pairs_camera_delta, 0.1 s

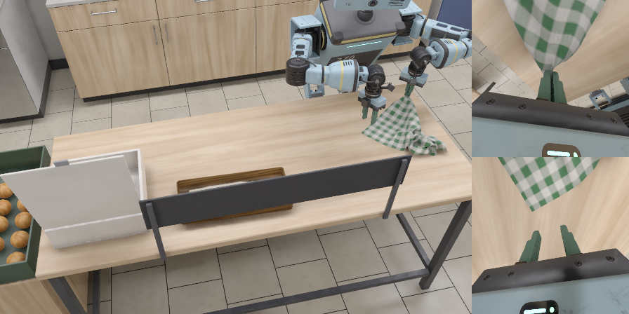R 569 -165 1902, 7 76 65, 54 52 -66, 38. L 811 -301 2097, 3 66 75, -82 -42 40, 2. Base. Camera 1386, -3 -70 -71

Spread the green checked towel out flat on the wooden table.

R: position x=+11 y=+6 z=+30 rotation rx=+1.8 ry=-4.3 rz=-2.8 | L: position x=+0 y=+0 z=+0 rotation rx=+0.0 ry=+0.0 rz=+0.1 grip=-2 | base forward=+0 left=+0 turn_left=+0.0
